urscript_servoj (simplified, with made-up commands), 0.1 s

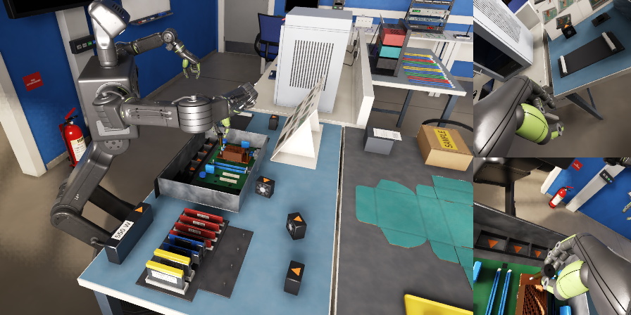R joints 103 40 -106 93 137 -76 -85, 412 -121 134, 0 1 -100, -62 78 1, 16, tips 15 32 124, 24 64 125, 6 62 125, -10 43 56, -22 42 51. L joints 118 104 -96 125 92 -74 8, 350 402 192, 0 0 -100, -96 26 0, 15, tips 15 -26 124, 15 -68 125, 6 -43 74, -10 -40 66, -21 -39 59. Torso joints 413. Base. Camera 225 -1188 745, 19 81 -56, 98 -21 3
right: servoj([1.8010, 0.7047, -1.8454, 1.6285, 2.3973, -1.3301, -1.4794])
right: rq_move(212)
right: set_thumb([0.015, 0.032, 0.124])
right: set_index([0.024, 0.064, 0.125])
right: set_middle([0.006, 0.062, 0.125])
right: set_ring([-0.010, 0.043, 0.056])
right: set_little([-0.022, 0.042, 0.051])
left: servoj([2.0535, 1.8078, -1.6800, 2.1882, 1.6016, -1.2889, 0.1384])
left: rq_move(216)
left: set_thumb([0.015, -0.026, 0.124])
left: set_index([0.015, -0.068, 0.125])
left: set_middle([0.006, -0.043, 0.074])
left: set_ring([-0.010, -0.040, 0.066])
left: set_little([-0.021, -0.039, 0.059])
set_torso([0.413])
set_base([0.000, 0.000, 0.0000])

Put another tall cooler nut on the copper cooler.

right: servoj([1.7677, 0.6678, -1.8353, 1.6044, 2.3872, -1.3259, -1.5031])
right: rq_move(252)
right: set_thumb([0.016, 0.045, 0.120])
right: set_index([0.022, 0.056, 0.123])
right: set_middle([0.006, 0.054, 0.122])
right: set_little([-0.021, 0.042, 0.051])
left: servoj([2.0544, 1.8078, -1.6787, 2.1906, 1.6019, -1.2900, 0.1408])
left: rq_move(217)
left: set_thumb([0.015, -0.025, 0.125])
left: set_index([0.015, -0.067, 0.125])
left: set_middle([0.006, -0.043, 0.073])
left: set_little([-0.021, -0.039, 0.058])
